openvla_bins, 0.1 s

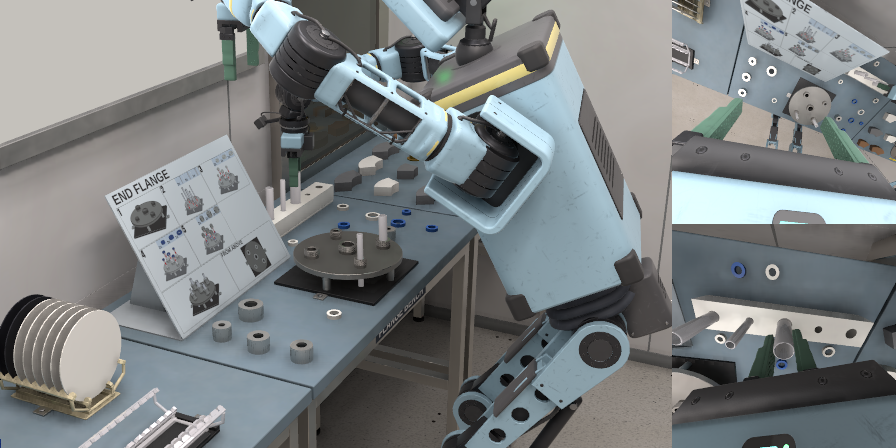R -97 -106 2417, 0 93 37, 11 -36 92, 25. L -171 -288 1860, 0 93 37, 26 -36 90, 110. Base. Camera 908, -1 -93 -37

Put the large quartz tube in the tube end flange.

128 127 128 128 128 128 49 128 128 128 128 128 128 255 128 128 128
